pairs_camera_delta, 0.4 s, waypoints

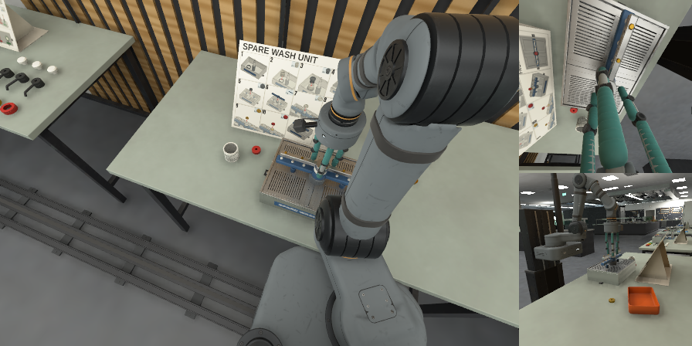R 180 -26 708, 0 49 87, 62 68 -39, 54. Base. Camera 1579, 0 -49 -87

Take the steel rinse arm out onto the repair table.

position x=+0 y=+1 z=+1 rotation rx=+0.1 ry=-0.3 rz=-0.4 grip=-40 | base forward=+0 left=+0 turn_left=+0.0
